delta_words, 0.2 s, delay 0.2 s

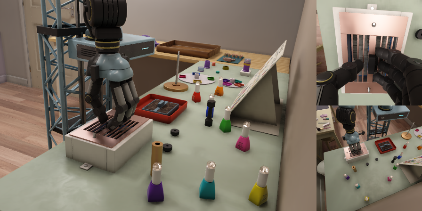R -111 314 702, 4 100 -2, 91 -4 -42, 29, tips 0 -24 175, 30 21 177, 0 29 178, -30 21 178. Camera 407, 2 36 93, 100 -6 0

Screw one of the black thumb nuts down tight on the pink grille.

R right 2 up 18 tipaway 1 ccw 3 tipleft 2 close 3t500497500i500503501m500497500r500503500
